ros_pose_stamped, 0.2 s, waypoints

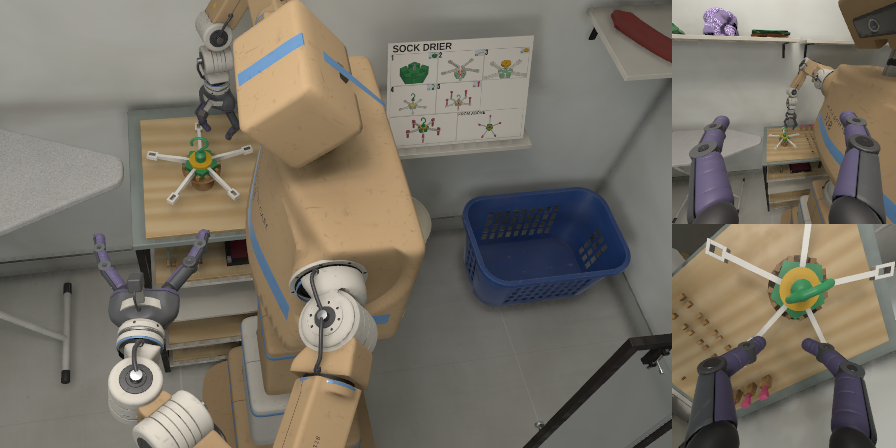R 136 -522 169, 2 4 -100, 83 -56 0, 42, tips 0 -29 146, 0 29 146. L 275 126 672, -12 -99 -7, -99 12 6, 126, tips 0 75 146, 0 -74 147. Base. Camera 203 727 1567, -18 -54 -82, -98 19 9
right_pose: {position: {x: 0.1362, y: -0.5220, z: 0.1686}, orientation: {x: -0.882, y: -0.470, z: -0.020, w: 0.013}}
right_gripper: {position: 0.0416}
right_thumb: {thumb_x: 0.0000, thumb_y: -0.0294, thumb_z: 0.1460}
right_index: {index_x: 0.0000, index_y: 0.0288, index_z: 0.1462}
left_pose: {position: {x: 0.2750, y: 0.1263, z: 0.6716}, orientation: {x: 0.501, y: -0.533, z: 0.437, w: 0.523}}
left_gripper: {position: 0.1261}
left_thumb: {thumb_x: 0.0000, thumb_y: 0.0746, thumb_z: 0.1460}
left_index: {index_x: 0.0000, index_y: -0.0741, index_z: 0.1465}
base: {forward: 0.0000, left: 0.0000, turn_left: 0.000}

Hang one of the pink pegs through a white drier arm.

right_pose: {position: {x: 0.1108, y: -0.5386, z: 0.1643}, orientation: {x: -0.840, y: -0.541, z: -0.031, w: 0.020}}
right_gripper: {position: 0.0418}
right_thumb: {thumb_x: 0.0000, thumb_y: -0.0292, thumb_z: 0.1459}
right_index: {index_x: 0.0000, index_y: 0.0298, index_z: 0.1461}
left_pose: {position: {x: 0.2750, y: 0.1262, z: 0.6716}, orientation: {x: 0.501, y: -0.533, z: 0.438, w: 0.523}}
